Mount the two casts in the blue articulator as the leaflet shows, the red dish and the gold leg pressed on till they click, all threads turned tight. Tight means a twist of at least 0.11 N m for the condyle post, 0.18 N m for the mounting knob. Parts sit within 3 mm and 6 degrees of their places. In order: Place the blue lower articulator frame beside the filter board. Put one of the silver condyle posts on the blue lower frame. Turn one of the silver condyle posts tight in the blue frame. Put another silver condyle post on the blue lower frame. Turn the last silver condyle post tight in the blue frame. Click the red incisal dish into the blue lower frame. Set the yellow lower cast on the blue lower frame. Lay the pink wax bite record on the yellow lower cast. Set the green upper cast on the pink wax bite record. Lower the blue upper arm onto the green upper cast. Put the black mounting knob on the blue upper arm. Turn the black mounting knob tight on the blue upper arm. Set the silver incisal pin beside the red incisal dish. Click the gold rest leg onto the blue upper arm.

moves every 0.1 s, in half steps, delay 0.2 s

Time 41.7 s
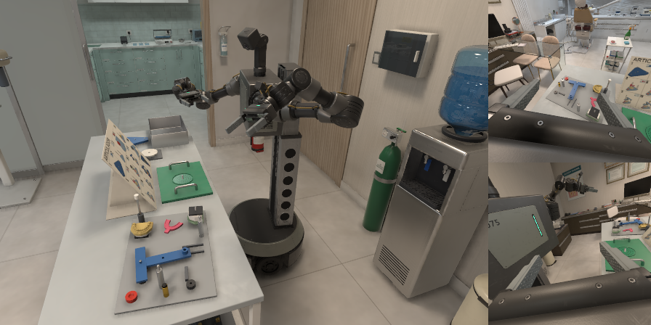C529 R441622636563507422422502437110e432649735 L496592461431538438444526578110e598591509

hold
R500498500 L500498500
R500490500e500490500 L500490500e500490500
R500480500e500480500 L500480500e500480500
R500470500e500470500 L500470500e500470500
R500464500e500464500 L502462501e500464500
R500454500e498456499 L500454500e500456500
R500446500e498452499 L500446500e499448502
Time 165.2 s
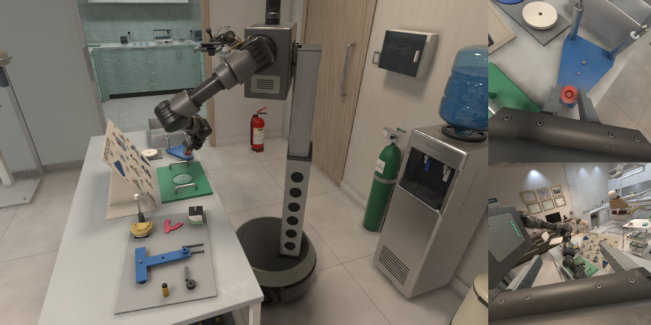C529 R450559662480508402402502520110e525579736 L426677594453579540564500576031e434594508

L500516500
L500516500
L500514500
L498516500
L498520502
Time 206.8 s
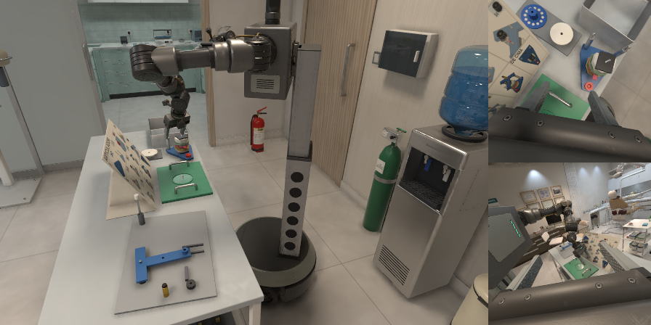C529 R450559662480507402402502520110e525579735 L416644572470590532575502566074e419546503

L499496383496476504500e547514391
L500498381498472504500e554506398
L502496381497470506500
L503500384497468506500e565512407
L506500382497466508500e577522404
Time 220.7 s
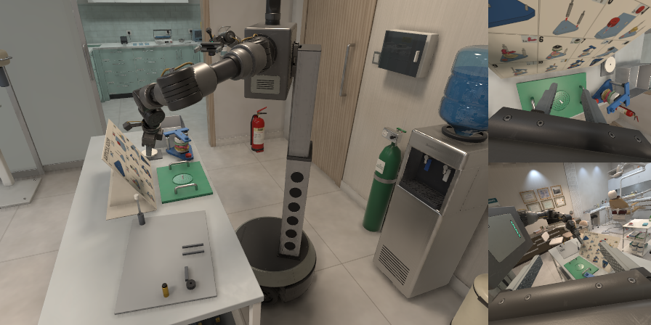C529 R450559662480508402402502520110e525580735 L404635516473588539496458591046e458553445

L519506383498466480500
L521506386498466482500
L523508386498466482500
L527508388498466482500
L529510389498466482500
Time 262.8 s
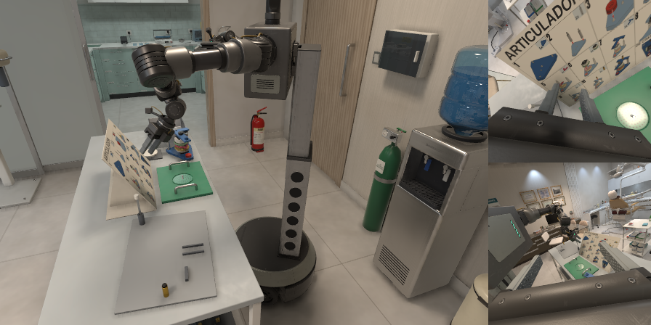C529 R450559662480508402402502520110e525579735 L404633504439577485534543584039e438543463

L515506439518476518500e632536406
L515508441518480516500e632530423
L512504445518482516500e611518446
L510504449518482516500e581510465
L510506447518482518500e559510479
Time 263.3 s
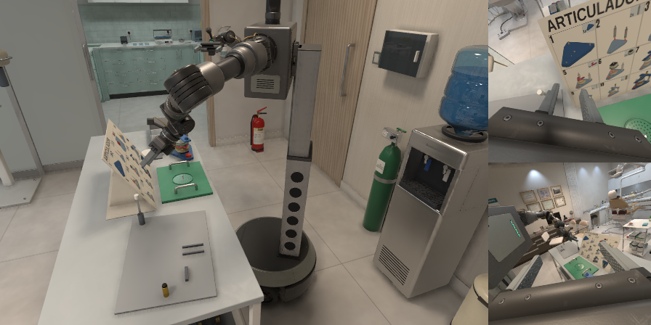C529 R450559662480508402402502520110e525579735 L408636486432571482507531595039e468552439

L511514441522480521500e540508486
L510522435522480521500
L503528438524480521500
L498534449520482518500
L489534471515488514500
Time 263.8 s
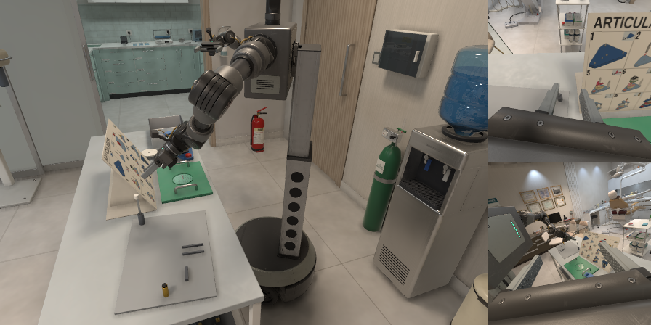C529 R450559662480508402402502520110e525580735 L412639471425563480486514598039e482554433

L483528488509492509500
L488516497
hold
hold
hold
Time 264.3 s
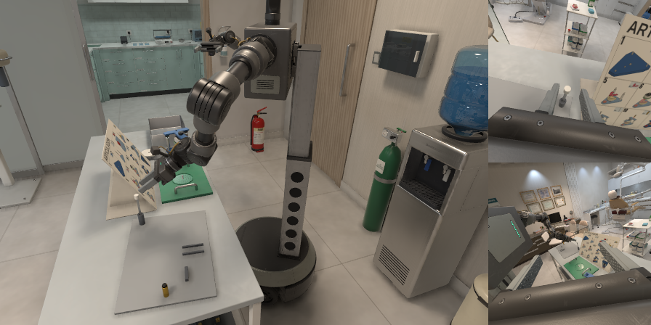C529 R450559662480508402402502520110e525580735 L409646464421557480475500597039e479559435

hold
L493512495500500500494
L483526492
L475536491
L473538493
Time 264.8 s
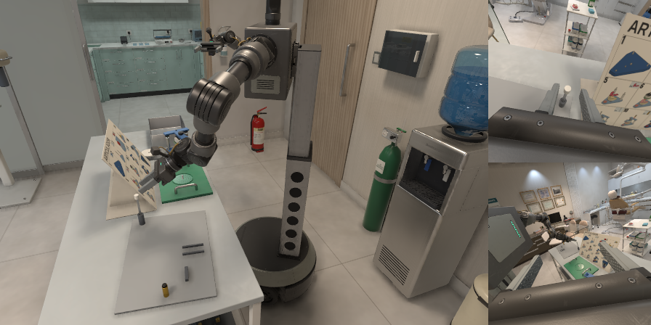C529 R450559662480508402402502520110e525580735 L409647463421557479475500597034e479559435

L477534493
L484524496
L492512499
hold
hold
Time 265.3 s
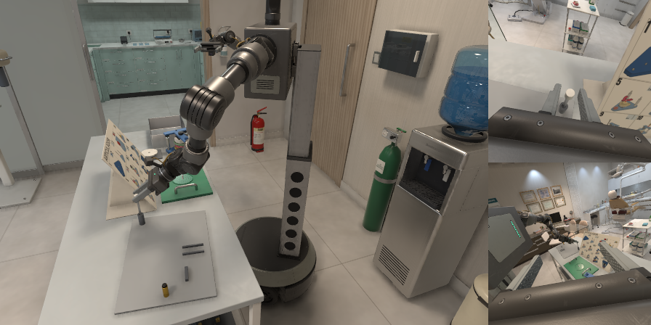C529 R450559662480508402402502520110e525580735 L403655461421557480475500597033e474564438

hold
hold
L500500498500500500467
hold
L500500500
hold
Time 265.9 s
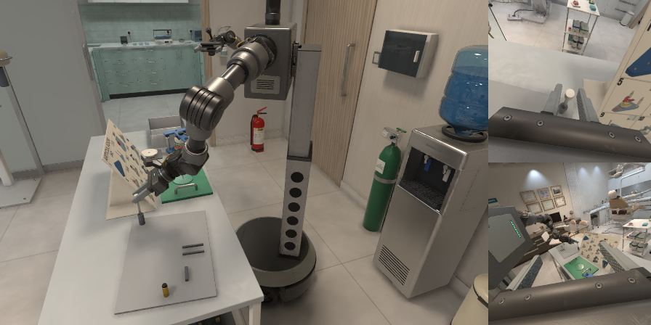C529 R450559662480508402402502520110e525580735 L403656461421557480475500597029e474564438

hold
hold
L500488500
L500466500
L500440500
L502422500
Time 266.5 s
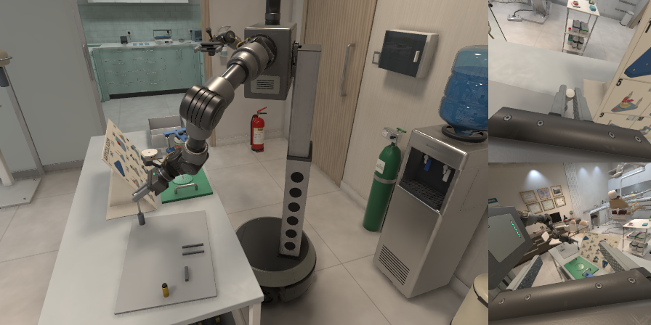C529 R450559662480508402402502520110e525580735 L403654461421557479475500597014e474564438

L499410506500506500500
L492400517500512500500
L486398537500518500500
L479406558500522500500
L475418576500524500500
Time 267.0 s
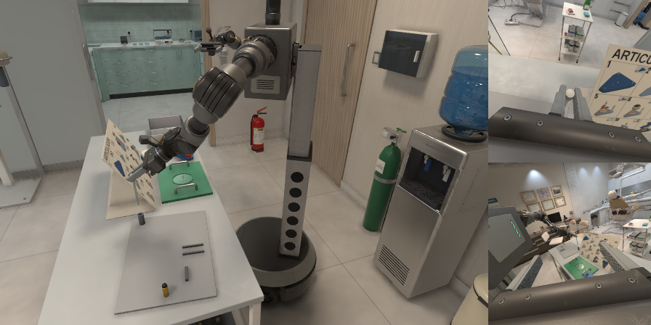C529 R450559662480508402402502520110e525580735 L402635463420557482478500598014e484551432

L474430588500526500500
L475442596502526500500
L480448602502528500500
L484452607500530500500
L489458610500534500500
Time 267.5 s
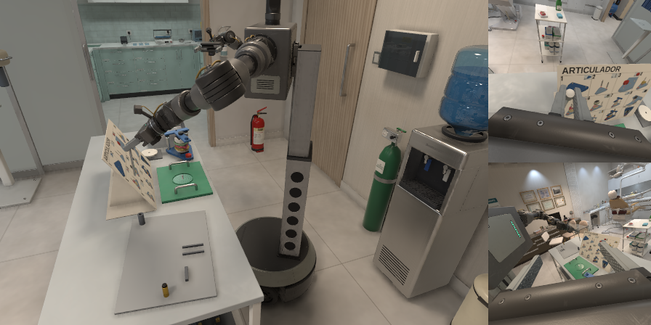C529 R450559662480508402402502520110e525580735 L397615482418557499499500600014e487547431

L493466614500536500500
L496470618500536500500e437500525
L503474617500536500500e436498529
L507476616500538500500
L517482619500540498500
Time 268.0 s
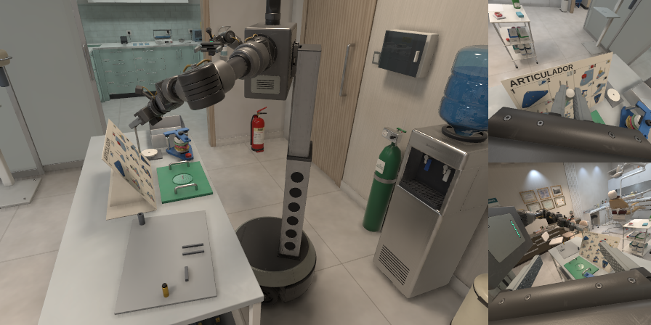C529 R450559662480508402402502520110e525580735 L394604513422557526531500595014e474548435

L521484619502538500500
L525488616502538500500
L531494614500538500500
L535496613500536500500
L540500611500534500500e435504557
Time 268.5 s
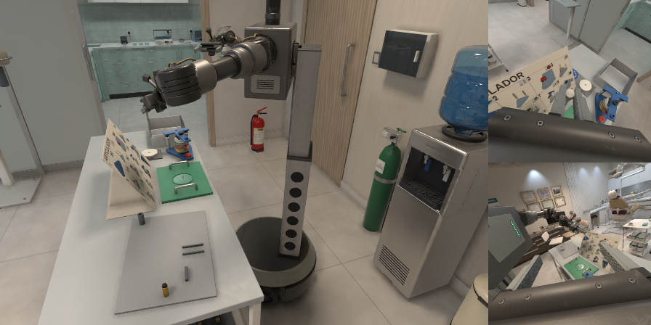C529 R450559662480508402402502520110e525580735 L398601540433557548558500581014e458550444

L546506610500534500500e437506559
L550510606500532500500
L555518603500530500500
L557524599500528500500
L558534591500526500500
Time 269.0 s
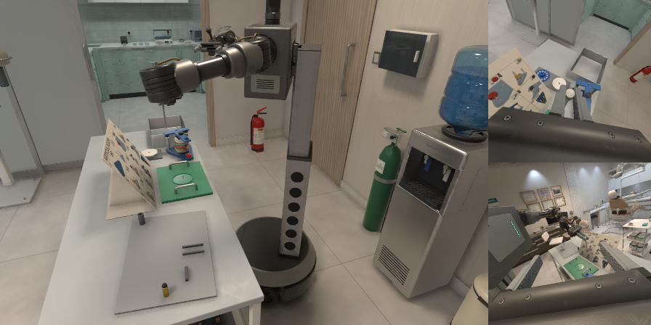C529 R450559662480508402402502520110e525580735 L410602572453557567582501558014e442552459

L559544581502522498500e468548565
L553550566502520498500
L541554547500518500500
L525552525500512500500
L513548510500508500500
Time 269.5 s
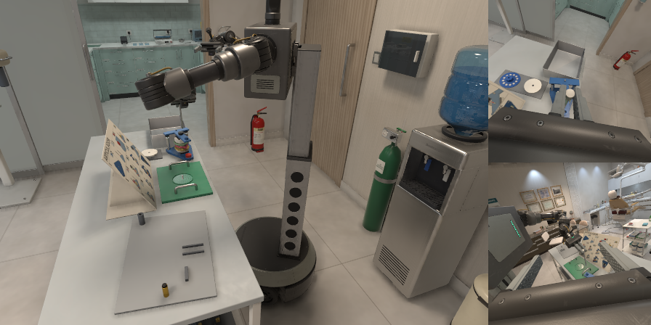C529 R450559662480508402402502520110e525580735 L423611591467558575591500541014e432563476

L504534500
hold
hold
hold
L500504502
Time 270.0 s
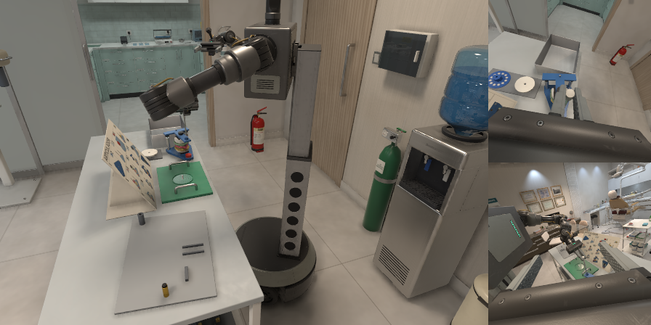C529 R450559662480508402402502520110e525580735 L427621595472558577594500535014e433572478

L500506502
L500510502
L500510500
L500512500
L500512500
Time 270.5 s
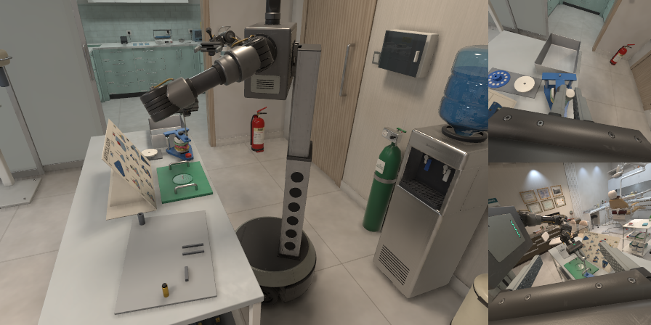C529 R450559662480508402402502520110e525580735 L427623595472558576594500535014e434573478

L500512500
L500512500
L500512500
L500512500
hold
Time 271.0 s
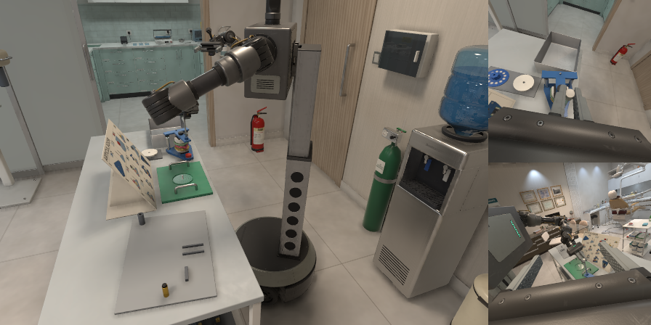C529 R450559662480508402402502520110e525580735 L426626595472558576594500535014e435576478

hold
hold
L500522498
L500544498
L500556500
